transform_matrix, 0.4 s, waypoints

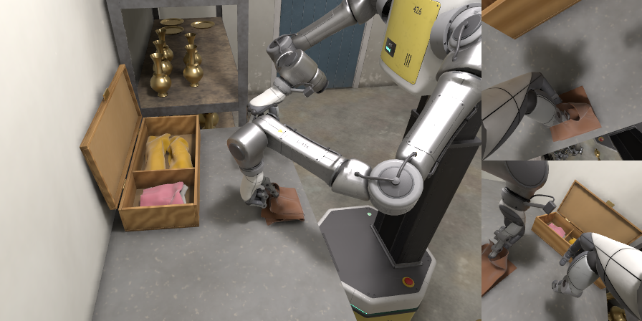R 544 50 153, 7 8 -99, 98 17 9, 22, tips 14 24 134, 16 77 136, 7 47 80, -11 43 72. L 534 216 46, -75 -13 -65, -64 -12 76, 0, tips 17 -40 135, 18 -56 136, 7 -48 68, -11 -47 60. Base. Camera 710 924 742, -9 -78 -61, -99 12 0
right matrix: -0.178 0.981 0.074 0.544 0.981 0.172 0.085 0.050 0.071 0.088 -0.994 0.153; gripper: 0.022; thumb: 0.014 0.024 0.134; index: 0.016 0.077 0.136; middle: 0.007 0.047 0.080; ring: -0.011 0.043 0.072
left matrix: 0.175 -0.641 -0.747 0.534 -0.984 -0.119 -0.129 0.216 -0.007 0.758 -0.652 0.046; gripper: 0.000; thumb: 0.017 -0.040 0.135; index: 0.018 -0.056 0.136; middle: 0.007 -0.048 0.068; ring: -0.011 -0.047 0.060
base: 0.000 0.000 0.000

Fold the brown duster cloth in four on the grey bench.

right matrix: -0.178 0.981 0.074 0.544 0.981 0.172 0.085 0.050 0.070 0.088 -0.994 0.153; thumb: 0.015 0.024 0.134; middle: 0.007 0.046 0.080; ring: -0.011 0.044 0.071
left matrix: 0.175 -0.681 -0.711 0.538 -0.985 -0.122 -0.125 0.216 -0.002 0.722 -0.692 0.037; thumb: 0.020 -0.064 0.125; index: 0.023 -0.032 0.125
